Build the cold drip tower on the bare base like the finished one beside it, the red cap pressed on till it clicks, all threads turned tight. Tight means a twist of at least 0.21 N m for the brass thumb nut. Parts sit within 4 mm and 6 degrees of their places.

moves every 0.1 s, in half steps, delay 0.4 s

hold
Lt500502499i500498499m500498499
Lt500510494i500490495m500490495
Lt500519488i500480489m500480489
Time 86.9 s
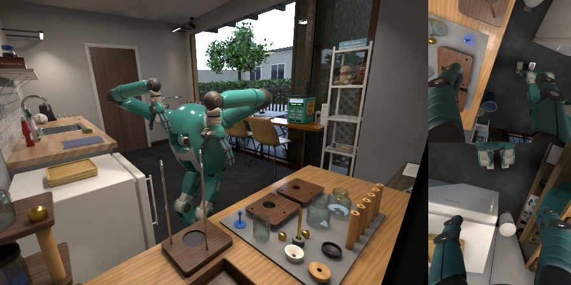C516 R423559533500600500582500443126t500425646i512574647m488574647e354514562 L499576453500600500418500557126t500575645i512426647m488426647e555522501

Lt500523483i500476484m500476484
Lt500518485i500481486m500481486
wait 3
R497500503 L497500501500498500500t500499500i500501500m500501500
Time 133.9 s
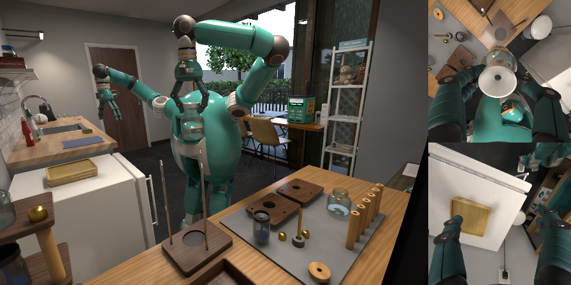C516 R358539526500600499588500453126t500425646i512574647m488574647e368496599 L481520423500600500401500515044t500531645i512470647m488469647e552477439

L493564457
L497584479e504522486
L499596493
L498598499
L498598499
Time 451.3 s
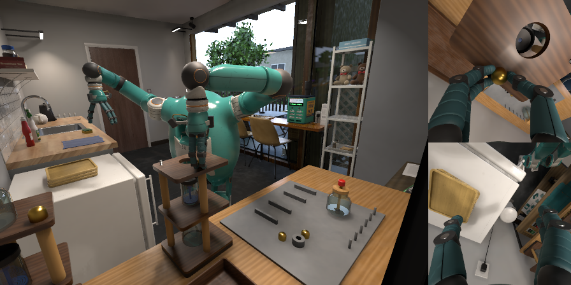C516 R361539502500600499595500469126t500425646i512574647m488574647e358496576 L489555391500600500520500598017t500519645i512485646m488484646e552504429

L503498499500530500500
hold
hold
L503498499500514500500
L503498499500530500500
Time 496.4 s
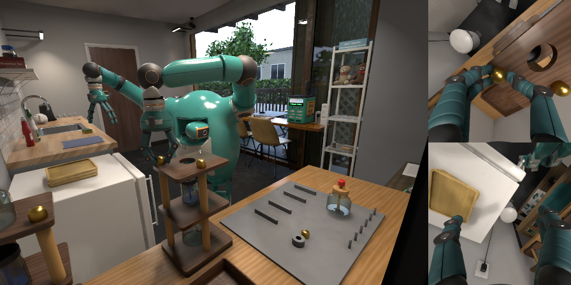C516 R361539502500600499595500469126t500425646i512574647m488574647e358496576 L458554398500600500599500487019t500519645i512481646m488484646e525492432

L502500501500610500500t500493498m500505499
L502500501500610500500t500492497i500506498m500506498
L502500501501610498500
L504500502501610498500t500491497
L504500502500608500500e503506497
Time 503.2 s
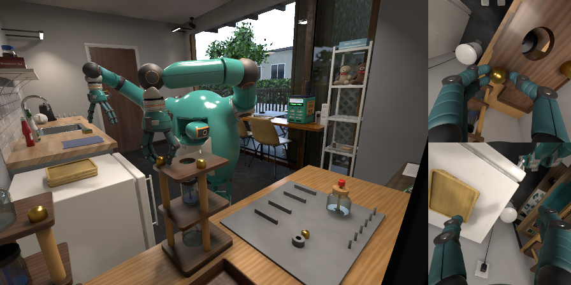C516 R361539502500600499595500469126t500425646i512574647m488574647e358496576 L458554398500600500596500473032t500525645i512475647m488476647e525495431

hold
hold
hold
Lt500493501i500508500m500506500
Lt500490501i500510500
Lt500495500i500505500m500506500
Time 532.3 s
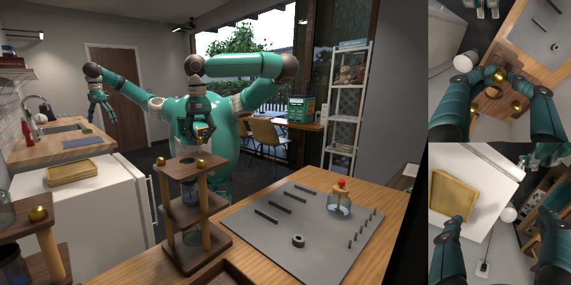C516 R361539502500600499595500469126t500425646i512574647m488574647e358496576 L487547423500600500593500464015t500518645i512487646m488484646e560492437

L489500471
L487502470
L489502475
L493500486
hold
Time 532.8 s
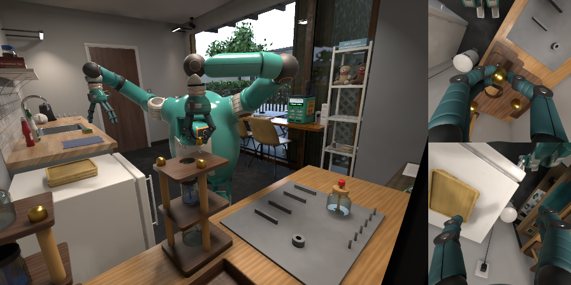C516 R361539502500600499595500469126t500425646i512574647m488574647e358496576 L486547421500600500593500464015t500518645i512487646m488484646e559492436

Lt500479491i500517493m500518493
hold
hold
L506504516e510492507
L510508531
L510514531
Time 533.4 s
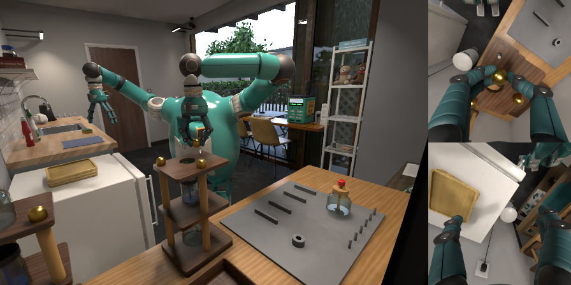C516 R361539502500600499595500469126t500425646i512574647m488574647e358496576 L484547416501600500593500464015t500519645i512487646m488485646e556493435

L507516523
L503512512
L501504503
hold
hold
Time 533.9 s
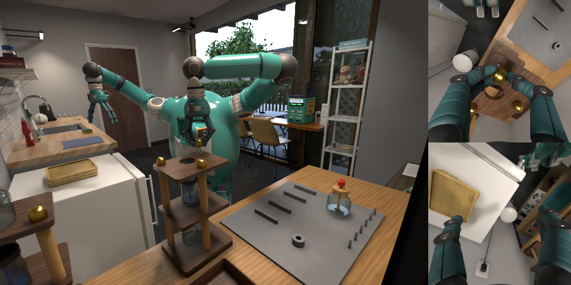C516 R361539502500600499595500469126t500425646i512574647m488574647e358496576 L486549422500600500593500464015t500519645i512487646m488485646e559492436

L500508500
L499516502
L499518502
L500516500
L500512500
L502504501
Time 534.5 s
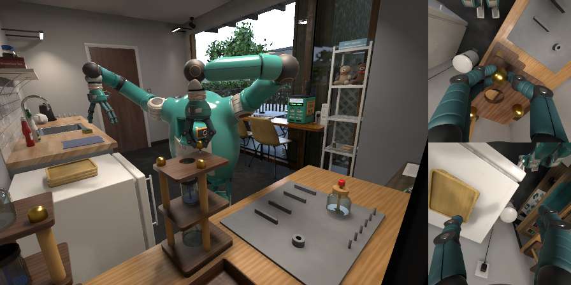C516 R361539502500600499595500469126t500425646i512574647m488574647e358496576 L486551423500600500593500464015t500519645i512487646m488485646e559492436

hold
hold
L502504501
L500506500
hold
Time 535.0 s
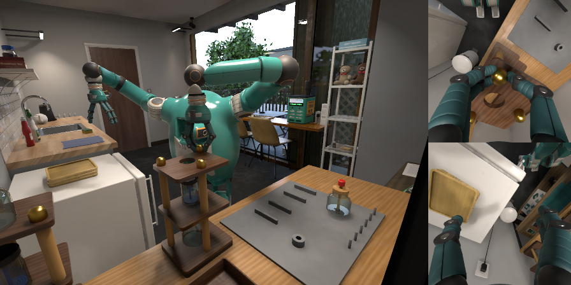C516 R361539502500600499595500469126t500425646i512574647m488574647e358496576 L486554423500600500593500464015t500519645i512487645m488485646e559494435

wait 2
L502506501500548500500
L503506499500596500500
L503506499500614500500
L503506499500616500500t500480492m500518492e501514494
L503506499501618498500
L503506499501616498500
L503506499500616500500
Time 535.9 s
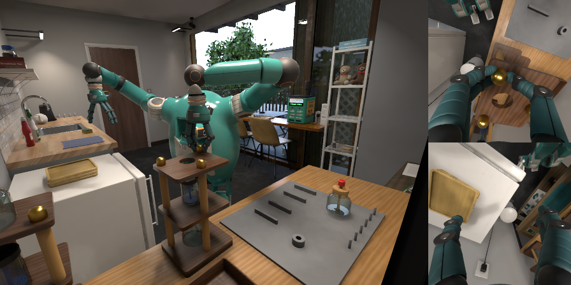C516 R361539502500600499595500469126t500425646i512574647m488574647e358496576 L486554423500600500575500434015t500519645i512487645m488485646e560496435

L503506497500614500500
L503506497500614500500e503518495
L503506497501616498500
L503506497501618498500
L503506497500616500500e501518494
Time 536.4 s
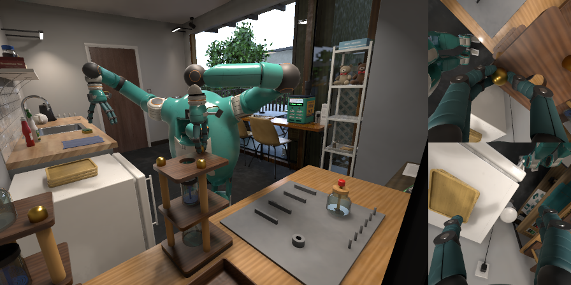C516 R361539502500600499595500469126t500425646i512574647m488574647e358496576 L486554423500600500476500403015t500519645i512487645m488485646e560500433

L502504496500616500500
L502504496501616498500
L501506498501616498500e496514494
L501504498500616500500
L501504498498616499500
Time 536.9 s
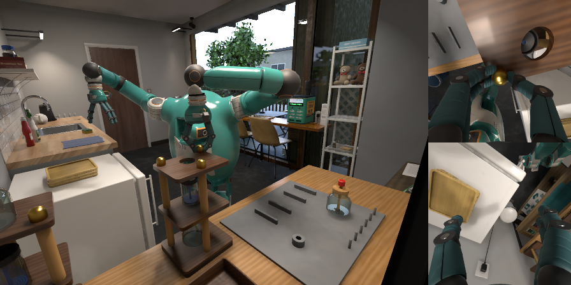C516 R361539502500600499595500469126t500425646i512574647m488574647e358496576 L486554422500600500403500476015t500519645i512488645m488485645e560505431

L501504498498616499500
L501504498501616498500
L501504498501618498500e495514496
L501504498500616500500
L502504501498614499500
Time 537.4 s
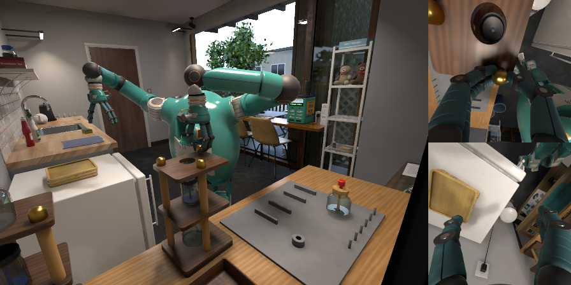C516 R361539502500600499595500469126t500425646i512574647m488574647e358496576 L486554422500600500434500575015t500519645i512488645m488485645e559509429

L502504501498616499500e499494502
L502504501501616498500
L503504499500614500500
L503504499500608500500e499512497
L502504501498568499500
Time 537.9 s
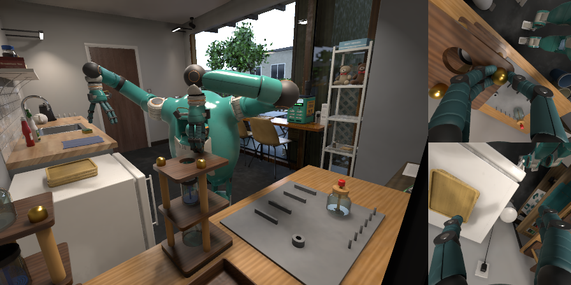C516 R361539502500600499595500469126t500425646i512574647m488574647e358496576 L486554423500600500536500593015t500519645i512487645m488485645e558513428

L503504499500524500500
hold
hold
Lt500484494i500513494m500514494
Lt500495498i500505498m500505498
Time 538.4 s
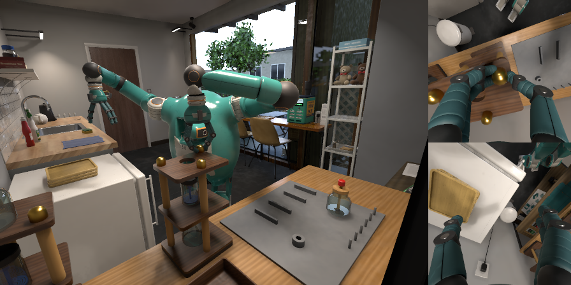C516 R361539502500600499595500469126t500425646i512574647m488574647e358496576 L486554423500600500596500526015t500519645i512487645m488485645e558514428

Lt500501500i500499500m500499500
Lt500502500i500498500m500498500
Lt500503500i500497500m500497500
Lt500504500i500497500m500496500
L500502500t500505500i500491500m500494500
Lt500503500i500490500m500494500
Lt500501500i500493501m500496501
Li500498501
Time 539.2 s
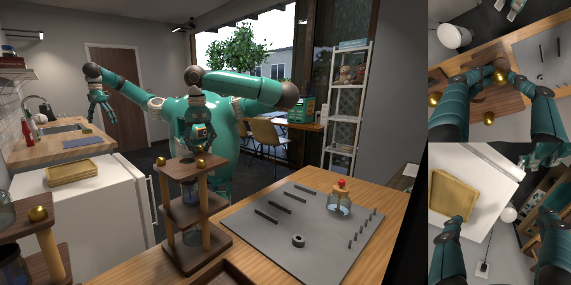C516 R361539502500600499595500469126t500425646i512574647m488574647e358496576 L486554423500600500597500524022t500522645i512484646m488482646e558514428

L500500500500492500500
L500500500500454500500
L500498500500414500500
L500498500500394500500
L500500500500390500500e504480506
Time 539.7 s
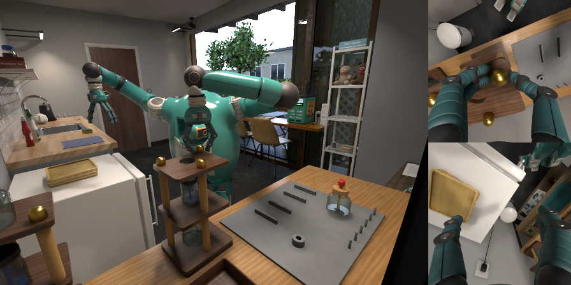C516 R361539502500600499595500469126t500425646i512574647m488574647e358496576 L486555423500600500597500525033t500526645i512475647m488476647e558514428

L500500500500390500500
L501500498500390500500
L500500500500390500500
L500500500500390500500
L500500500500390500500e504480506
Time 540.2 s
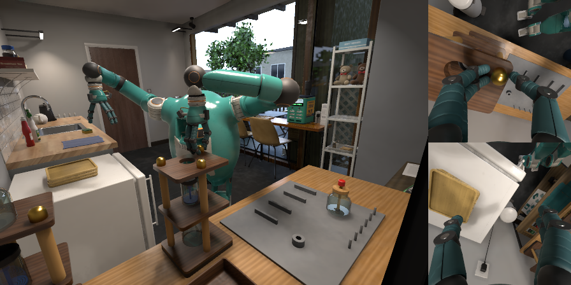C516 R361539502500600499595500469126t500425646i512574647m488574647e358496576 L486554423501600500545500590033t500526645i512475647m488476647e559511429

L500500500500392500500
L500500500500392500500
L500498500500390500500
L500498500500390500500e503480508
L501500498500392500500
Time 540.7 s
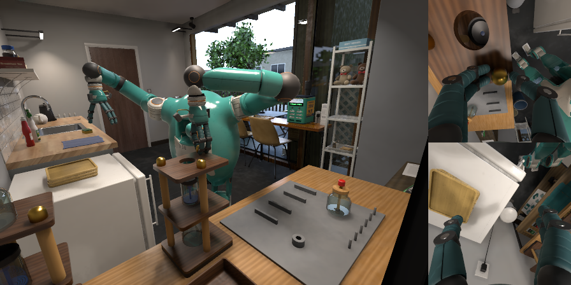C516 R361539502500600499595500469126t500425646i512574647m488574647e358496576 L486554423501600500444500583033t500526645i512475647m488476647e559507430

L500500500500390500500
L500500500500390500500
L500500500498390499500
L500500500500392500500e502478510
L500500500499392502500
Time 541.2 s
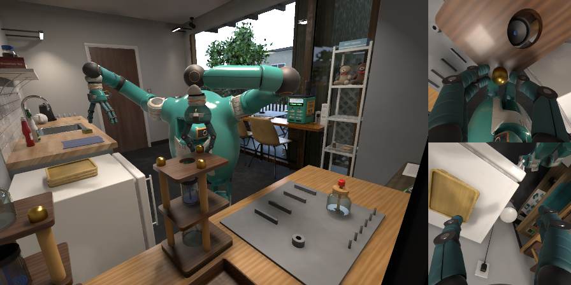C516 R361539502500600499595500469126t500425646i512574647m488574647e358496576 L486554423501600500400501494033t500526645i512475647m488476647e559502432

L501498498500390500500
L502500501500390500500
L500500500500390500500
L500500500500390500500e498482508
L500500500500390500500
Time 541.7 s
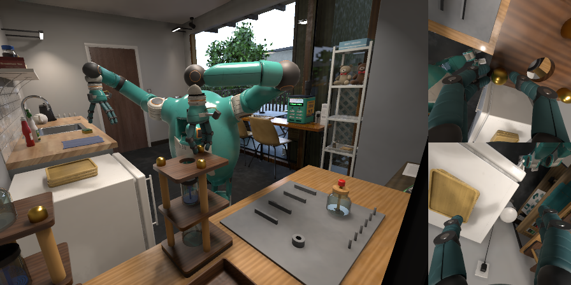C516 R361539502500600499595500469126t500425646i512574647m488574647e358496576 L486554423500600500455500411033t500526645i512475647m488476647e560498434

L500498500500392500500
L500500500500390500500
L500500500500392500500e497476512
L500500500500398500500
L500498500500436500500
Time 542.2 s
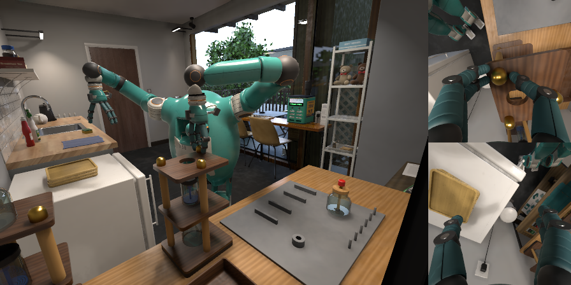C516 R361539502500600499595500469126t500425646i512574647m488574647e358496576 L486554423501600500555500416033t500526645i512475647m488476647e559494436

hold
hold
L500500500500500500500
L500500500
Lt500496500i500505500m500504500
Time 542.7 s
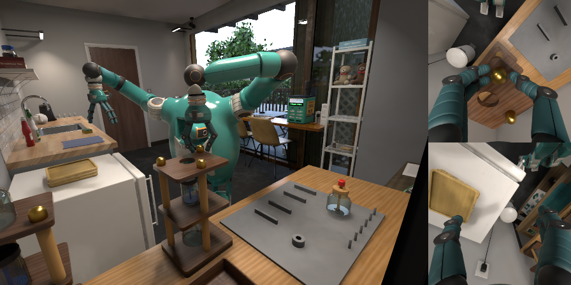C516 R361539502500600499595500469126t500425646i512574647m488574647e358496576 L486554423501600500598499481033t500526645i512475647m488476647e559489438

Lt500490500m500510500
Li500506500m500505500
Lt500495500i500506500m500505500
Lt500501500i500506500m500501500
Lt500497499i500502499m500503499
Lt500492497i500504498m500506498
Lt500490497
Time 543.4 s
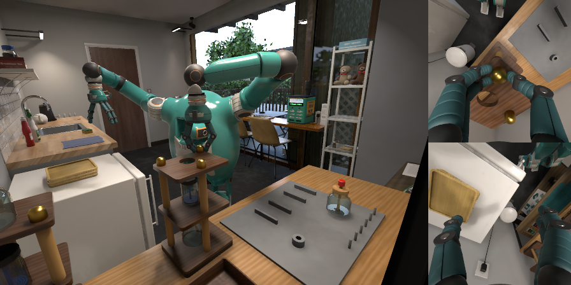C516 R361539502500600499595500469126t500425646i512574647m488574647e358496576 L486554422501600500598499481021t500519646i512480647m488482647e559489438

L500500500500508500500t500491497i500504498
L500500500500546500500i500505498
L500500500500586500500i500506498m500506498
L500500500500604500500
L499500502500610500500
L499500502500610500500t500492497e503512495
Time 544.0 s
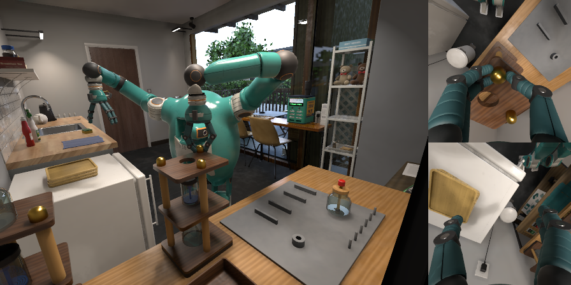C516 R361539502500600499595500469126t500425646i512574647m488574647e358496576 L486554422501600500597499474019t500518645i512481647m488483647e559489438

L501500503500610500500t500491497i500507498m500506498
L501500503500610500500t500490497i500508498m500507498
L502500501501608498500t500490496i500507498
L502500501501610498500t500489496
L504500502500610500500e503514495
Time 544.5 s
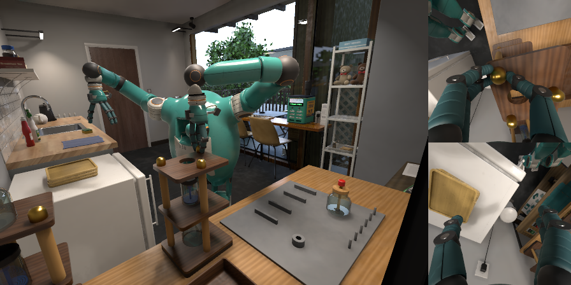C516 R361539502500600499595500469126t500425646i512574647m488574647e358496576 L486554422500600500531500405019t500518645i512481646m488483646e559494435

L504500502500610500500
L504500502500610500500
L504500502501610498500
L504500500499610497500e500512496
L504502500500608500500
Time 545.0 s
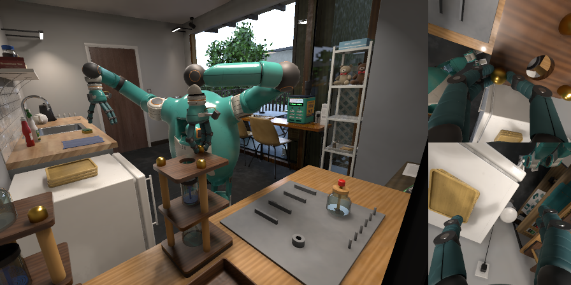C516 R361539502500600499595500469126t500425646i512574647m488574647e358496576 L486554422500600500434500425018t500518646i512483646m488484646e560498433

L504502500500608500500
L505500498500608500500
L505500498500608500500e502510496
L505500498499608497500
L505500498499608497500
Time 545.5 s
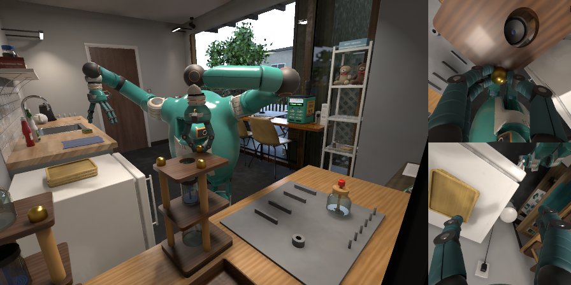C516 R361539502500600499595500469126t500425646i512574647m488574647e358496576 L486554423500600500402500519018t500519646i512483646m488484646e560503432

L505502498500608500500
L503502497500608500500e501512498
L503500497500608500500
L503500497500610500500
L502502496498608499500
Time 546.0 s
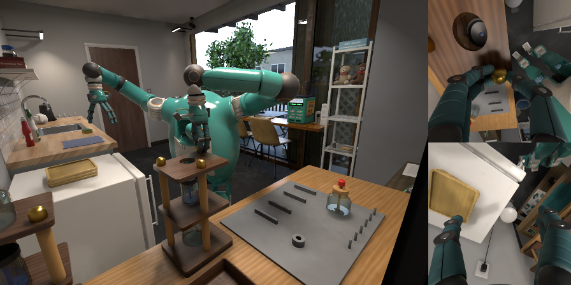C516 R361539502500600499595500469126t500425646i512574647m488574647e358496576 L486554423501600500467500594018t500519646i512483646m488484646e559507430

L502500496498610499500
L501500498500610500500e497510497
L501502498501602498500
L501500498500564500500t500491497i500505499m500504499
L501500498500522500500t500493497m500503499
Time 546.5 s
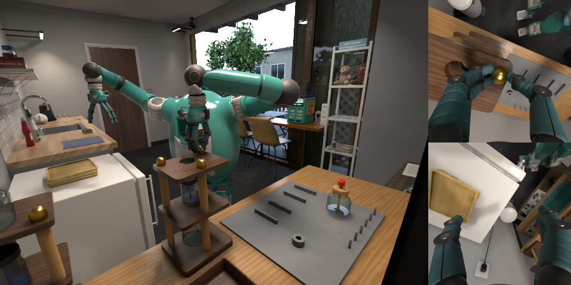C516 R361539502500600499595500469126t500425646i512574647m488574647e358496576 L486554423500600500564500577018t500518646i512482646m488484646e559512429

hold
Lt500492497i500506498
Lt500495498i500504498m500503499
Lt500498500i500501500m500501500
Lt500501500i500499500m500499500
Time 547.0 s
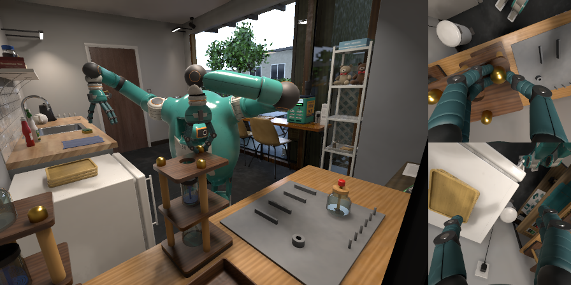C516 R361539502500600499595500469126t500425646i512574647m488574647e358496576 L486554423500600500596500527018t500518645i512481647m488484647e558514428

Lt500502500i500498500m500498500
Lt500503500i500497500m500496500
Lt500504500i500496500m500495500
Lt500505500i500495500m500494500
Li500497500
Li500499500
hold
L500500500500492500500
L500500500500454500500
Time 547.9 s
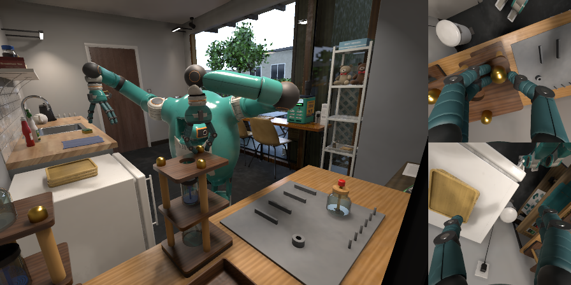C516 R361539502500600499595500469126t500425646i512574647m488574647e358496576 L486554422501600500596499528028t500523646i512476647m488478647e558514428

L500500500500412500500
L500500500500396500500
L500500500500392500500e504480506
L500500500500390500500
L500500500500390500500
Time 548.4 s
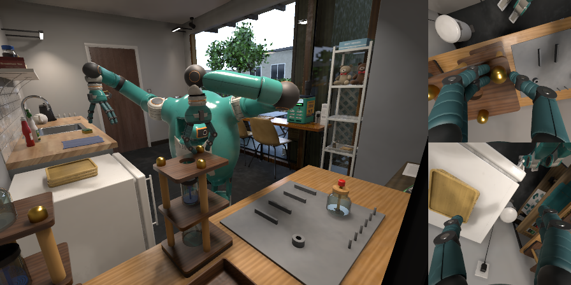C516 R361539502500600499595500469126t500425646i512574647m488574647e358496576 L486554422501600500591499542032t500525646i512475647m488476647e558514428

L500500500500392500500
L500500500500390500500e504482506
L500500500500390500500
L500498500499390502500
L500500500500392500500
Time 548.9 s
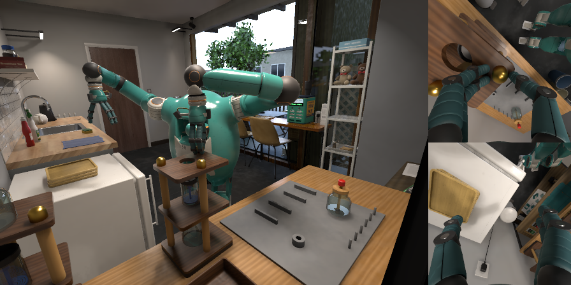C516 R361539502500600499595500469126t500425646i512574647m488574647e358496576 L486554422501600500512500599032t500525646i512475647m488476647e559510429

L500500500500392500500e499480506
L500500500500390500500
L500500500500390500500
L500500500500390500500
L500500500500390500500
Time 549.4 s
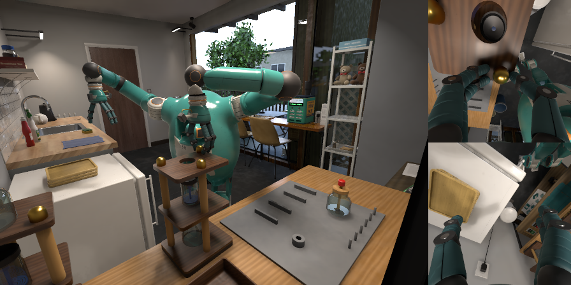C516 R361539502500600499595500469126t500425646i512574647m488574647e358496576 L486554422500600500420500561032t500525646i512475647m488476647e560506431

L500500500500390500500e500478509
L500498500500390500500
L500498500500390500500
L500502500500390500500
L500500500500392500500
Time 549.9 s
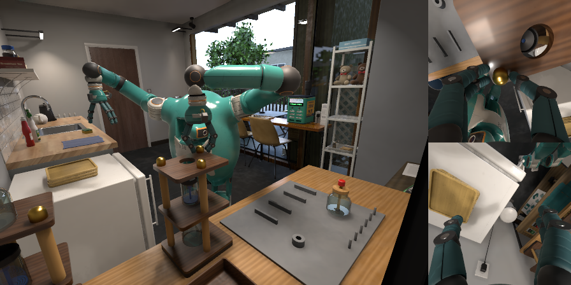C516 R361539502500600499595500469126t500425646i512574647m488574647e358496576 L486554422500600500407501462032t500525646i512475647m488476647e560501432

L500500500500392500500e498480508
L500500500500392500500
L500500500500390500500
L500498500500392500500
L500500500500390500500
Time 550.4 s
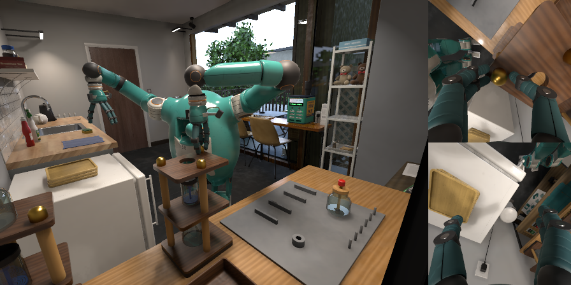C516 R361539502500600499595500469126t500425646i512574647m488574647e358496576 L486554422500600500487500401032t500525646i512475647m488476647e560497434

L500500500500390500500e499476513
L500500500500398500500
L500500500500436500500
L500502500500478500500
hold
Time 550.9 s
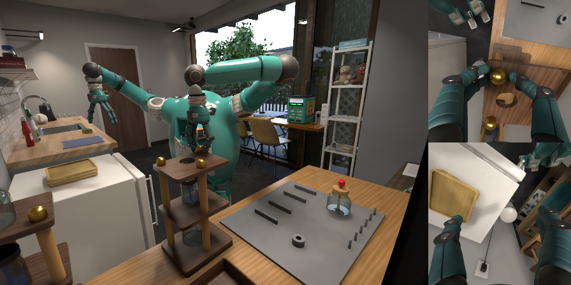C516 R361539502500600499595500469126t500425646i512574647m488574647e358496576 L486554422501600500578500438032t500525646i512475647m488476647e559492436

hold
hold
hold
Lt500495500i500506500m500505500
hold
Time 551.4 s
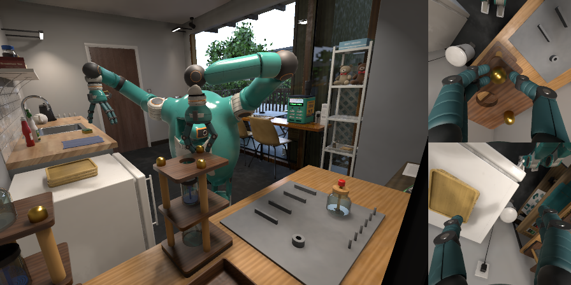C516 R361539502500600499595500469126t500425646i512574647m488574647e358496576 L486554422501600500598499483032t500525646i512475647m488476647e559489438

Lt500495500i500506500m500505500
Lt500495500i500506500m500505500
Lt500495500i500505500m500505500
Lt500498499i500502499m500502499
Lt500495498i500505498m500504498
Lt500491496i500507497m500506497
L500500500500526500500t500490496i500508497m500507497
L500500500500570500500i500509497m500507498
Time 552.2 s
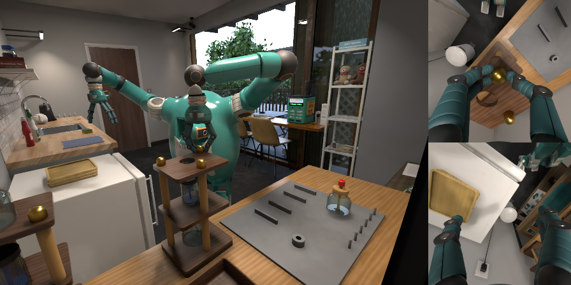C516 R361539502500600499595500469126t500425646i512574647m488574647e358496576 L486554422501600500598499482021t500520646i512481647m488481647e559489438

L500500500500600500500
L499500502500608500500
L499500502500610500500
L501500503500608500500e501514494
L502500501501608498500
L502500501501610498500
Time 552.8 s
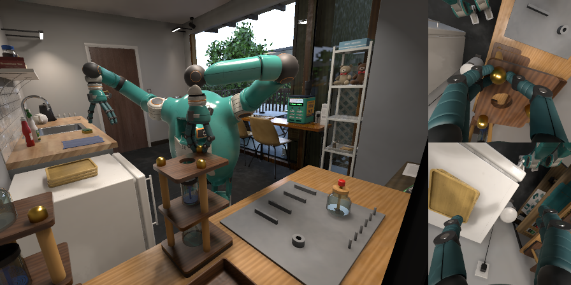C516 R361539502500600499595500469126t500425646i512574647m488574647e358496576 L486554422500600500574500433019t500518645i512482647m488482646e559492436

L502500501500612500500
L504500502500610500500e502510496
L504500502500610500500
L504500502500608500500
L504500500498608499500i500506498
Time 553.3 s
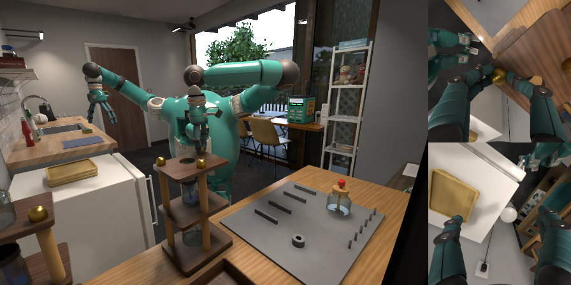C516 R361539502500600499595500469126t500425646i512574647m488574647e358496576 L486554422501600500480500402019t500519645i512483647m488483646e559497434

L504500500498610499500
L504500500501610498500e500512496
L504500500501608498500
L504500500500610500500
L505500498500610500500
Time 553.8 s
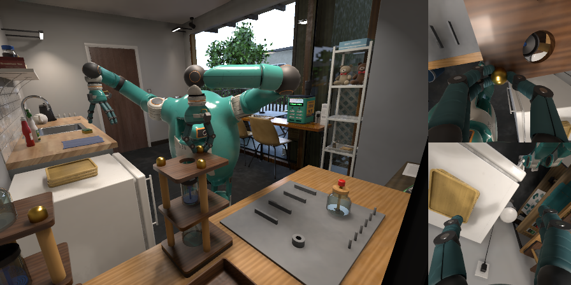C516 R361539502500600499595500469126t500425646i512574647m488574647e358496576 L486554423500600500405500468019t500520645i512484646m488483646e560501432

L505500498498610499500e500512496
L503500497498608499500
L503500497501608498500
L503500497501610498500
L503500497500610500500e501510498
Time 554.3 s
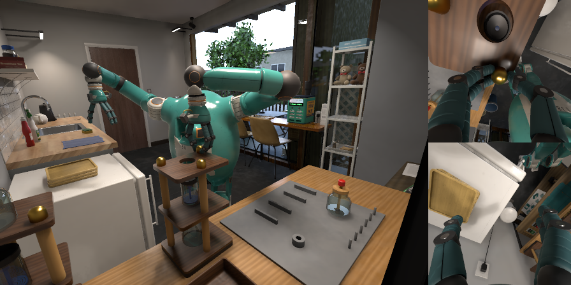C516 R361539502500600499595500469126t500425646i512574647m488574647e358496576 L486554423500600500424500565019t500520645i512484646m488484646e560506431

L503500497500608500500
L503500497500610500500t500488496m500504499
L501500498500610500500
L501500498498610499500
L500500500500610500500i500509498e497510497
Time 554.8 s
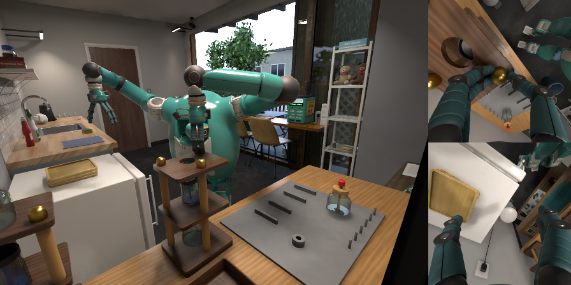C516 R361539502500600499595500469126t500425646i512574647m488574647e358496576 L486554423500600500518500598019t500520645i512483646m488484646e559509429

L500500500500584500500
L500500500500540500500t500493498i500507498m500502499
L500500500500510500500
hold
hold
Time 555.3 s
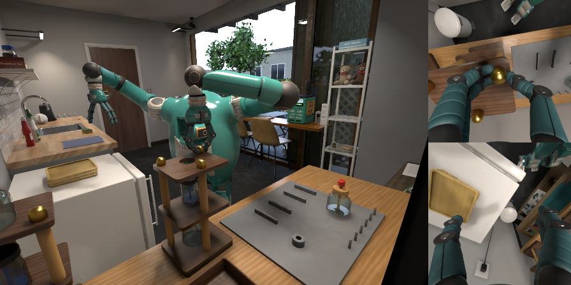C516 R361539502500600499595500469126t500425646i512574647m488574647e358496576 L486554422501600500593499537018t500518645i512482647m488484646e558514428

Lt500497499i500504499m500501500
Lt500500499i500501500m500500501
Lt500502500i500499500m500498500
Lt500503500i500497500m500497500
Lt500504500i500496500m500496499
Lt500505500i500494500m500494500
Li500496499
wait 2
